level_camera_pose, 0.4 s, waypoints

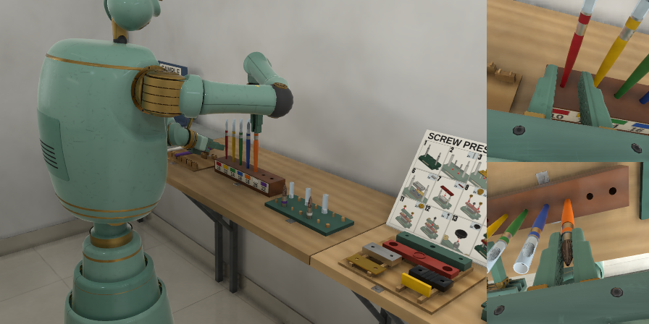R 48 443 1612, 0 100 0, 62 0 -78, 11. L -85 540 1723, 73 36 58, 62 0 -78, 24. Base. Camera 647, 0 33 94, 100 -1 0
R512611653500600500562500422011 L479635681573536558562500422024 B500500500

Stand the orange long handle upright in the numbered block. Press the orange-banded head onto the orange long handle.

R512614653500600500562500422000
